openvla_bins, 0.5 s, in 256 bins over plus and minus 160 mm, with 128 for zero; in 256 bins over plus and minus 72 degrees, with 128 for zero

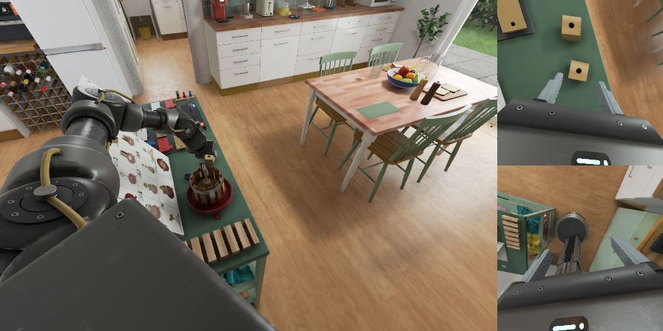R 338 167 174, 0 69 73, 78 45 -43, 110. L -186 -51 961, 6 23 97, 99 8 -8, 63. Base. Head 38 46. Camera 736, 0 -69 -73

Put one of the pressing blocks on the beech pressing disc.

128 128 128 128 128 128 255 128 130 139 128 127 127 146 128 128 128 128 128
